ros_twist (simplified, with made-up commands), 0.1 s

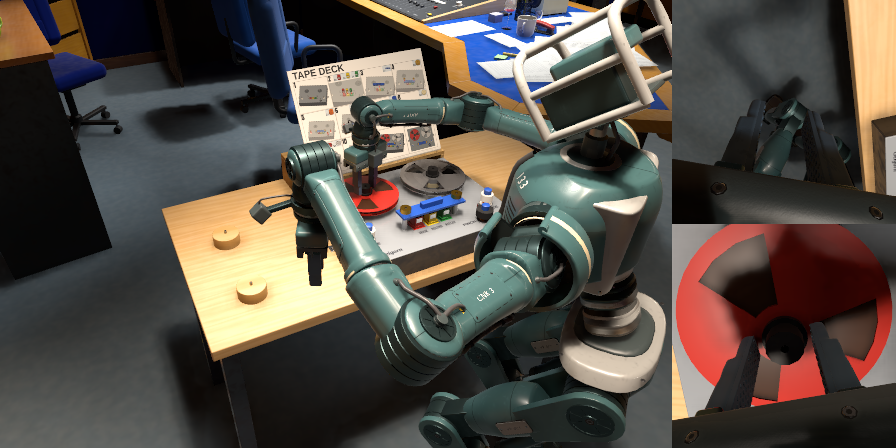R 537 -65 118, 0 0 -100, -22 -98 0, 43. L 350 399 253, 1 0 -100, 52 -85 0, 32. Base. Camera -65 929 838, 46 -66 -59, -83 -56 -2

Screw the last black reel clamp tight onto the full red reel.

right_twist: {linear: {x: 0.000, y: 0.000, z: 0.000}, angular: {x: 0.00, y: 0.00, z: 1.97}}
right_gripper: {position: 0.043}
left_twist: {linear: {x: 0.000, y: 0.000, z: 0.000}, angular: {x: 0.00, y: 0.00, z: 0.00}}
left_gripper: {position: 0.032}
cmd_vel: {linear: {x: 0.000, y: 0.000}, angular: {z: 0.00}}
